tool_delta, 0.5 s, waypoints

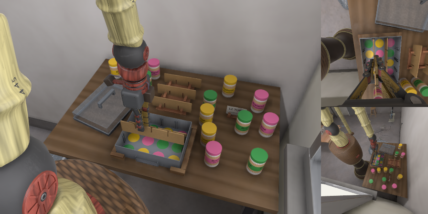R -86 645 535, 0 100 0, 31 0 95, 2. Base. Camera 766, -3 72 69, 100 4 0

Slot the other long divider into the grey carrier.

R502501524500500501498 B501500500
